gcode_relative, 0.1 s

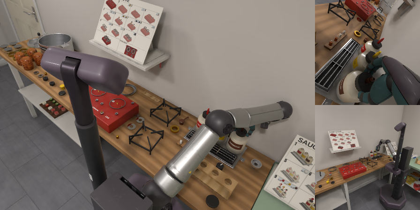R 630 -101 140, 0 0 -100, 2 100 0, 47, tips 15 14 125, 24 76 125, 7 77 125, -11 43 56, -22 42 51. Base. Camera -252 -216 942, 61 46 -65, 64 -77 5

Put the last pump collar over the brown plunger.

G91 G1 X0.0 Y0.0 Z0.0 A0.0 B0.0 C-11.9 S44.5
